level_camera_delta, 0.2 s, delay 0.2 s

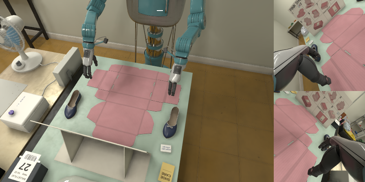R -272 753 771, 3 99 10, -28 11 -95, 79, tips 15 0 124, 21 94 125, 4 94 125. L 168 753 643, 3 99 10, 27 -10 96, 80, tips 15 0 124, 21 -94 125, 4 -94 125. Base. Camera 850, -2 78 63, 100 3 0

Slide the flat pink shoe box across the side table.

R498529493500500500501t500500500i500501500m500500500 L498528493500500500501t500500500i500500500m500500500 B500500500
